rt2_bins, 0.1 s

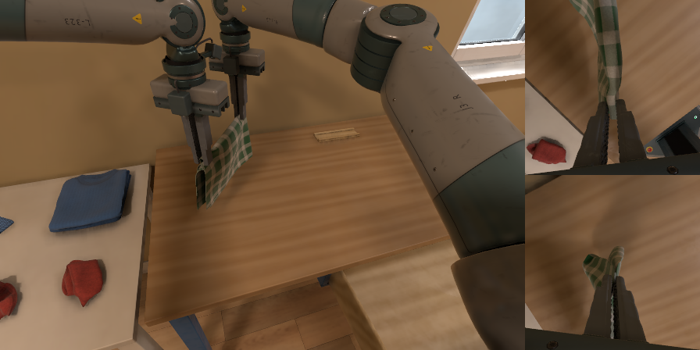R 758 -115 1061, 0 0 -100, -53 -85 0, 4. L 580 1 1061, 0 0 -100, -52 -85 0, 11. Base. Head -14 41. Camera 139 -19 1385, 72 -19 -66, -25 -97 0

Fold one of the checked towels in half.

0 128 128 128 128 128 128 244 128 128 128 128 128 128 251 128 128 121 128 128
